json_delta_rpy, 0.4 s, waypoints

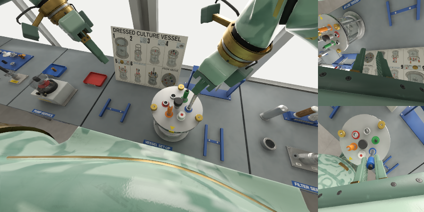R 326 -45 1149, 11 17 -98, 84 -55 -1, 16. L 374 281 1144, 0 -42 -91, 50 79 -36, 26. Base. Head 15 62. Camera 119 16 1384, 46 12 -88, 25 -97 0

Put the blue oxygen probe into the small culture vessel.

{"right": {"position": {"x": 0.2, "y": -0.7, "z": -58.2}, "grip": 0.00}, "base": {"forward": -0.1, "left": -0.1, "turn_left": 0.0}, "head": {"pan": -0.1, "tilt": 0.0}}
